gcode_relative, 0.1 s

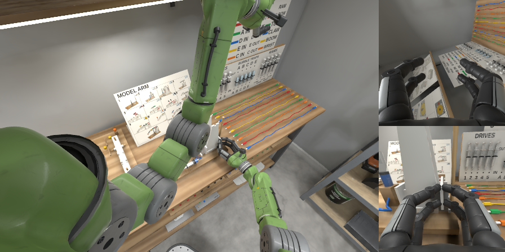R 624 140 71, 46 89 1, 89 -46 0, 0, tips 19 -8 146, 18 7 146, -18 8 146, -18 -7 146. L 704 104 636, 93 -26 -25, -16 30 -94, 70, tips 19 43 145, 18 -43 145, -18 -43 145, -18 43 146. Base. Head 29 49. Camera 102 38 776, 58 32 -75, 48 -88 0

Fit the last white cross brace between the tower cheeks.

T1 M100 (index) 0.0 2.3 0.2
T1 M100 (middle) 0.0 2.2 0.3
T1 M100 (ring) 0.0 -2.2 0.2
T2 G91 G1 X0.0 Y0.0 Z0.0 A0.0 B0.0 C0.0 S69.5
